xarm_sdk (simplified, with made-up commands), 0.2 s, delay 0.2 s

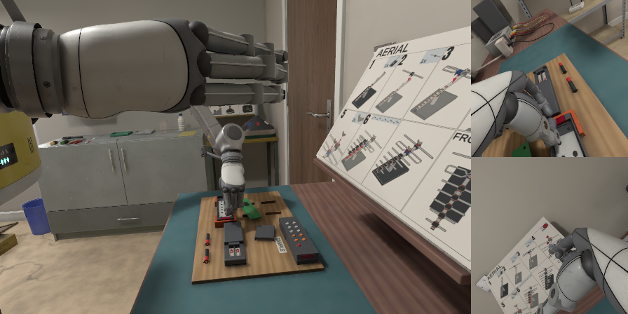R 505 -326 425, 67 73 -14, 74 -68 1, 104, tips 9 -10 133, 25 112 135, 7 113 135, -11 113 131. L 572 101 48, -10 1 -99, 7 100 0, 0, tips 18 -41 121, 19 -61 123, 7 -46 75, -11 -45 68. Base. Camera 448 -627 410, 21 95 -25, 97 -23 -6
right.set_servo_cartesian([504.6, -326.4, 425.2, 174.0, -82.0, 53.4])
right.set_gripper_position(850)
right.move_thumb(8.8, -10.0, 133.1)
right.move_index(24.9, 112.2, 134.9)
right.move_middle(6.5, 112.7, 135.3)
right.move_ring(-11.4, 113.1, 131.3)
left.set_servo_cartesian([571.7, 100.6, 48.3, 179.9, -6.0, 176.1])
left.set_gripper_position(0)
left.move_thumb(18.1, -40.7, 121.4)
left.move_index(19.2, -61.2, 123.0)
left.move_middle(6.7, -46.3, 75.4)
left.move_ring(-10.7, -44.5, 67.6)
base.move(0.0, 0.0, 0.0)

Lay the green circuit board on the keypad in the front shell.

right.set_servo_cartesian([504.6, -326.5, 425.0, 173.6, -82.1, 53.8])
left.set_servo_cartesian([575.7, 100.4, 56.8, 179.9, -6.0, 176.1])
left.set_gripper_position(34)
left.move_thumb(16.8, -35.9, 122.5)
left.move_index(17.9, -65.9, 124.2)
left.move_middle(7.1, -46.6, 78.4)
left.move_ring(-10.6, -43.5, 71.0)
